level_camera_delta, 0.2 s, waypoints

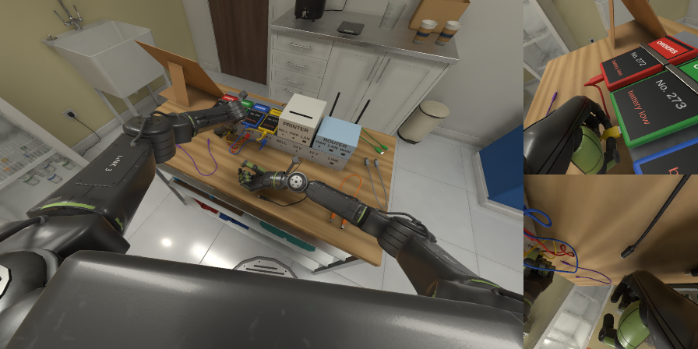R -84 512 368, -87 -35 34, -35 93 5, 10, tips 17 29 106, 18 64 108, 6 43 74, -10 40 66, -21 39 60. L -148 577 605, 17 95 25, 93 -7 -37, 3, tips 16 -34 106, 18 -58 108, 7 -45 63, -10 -43 56, -22 -42 51. Base. Head 7 57. Camera 603, 0 84 55, 100 0 0

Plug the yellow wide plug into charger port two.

R500500500500500500501t500500500i500500500m500500500r500500500l500500500 L504498504500501500497t504480488i504520487m500500500r500500500l500500500 B500500499
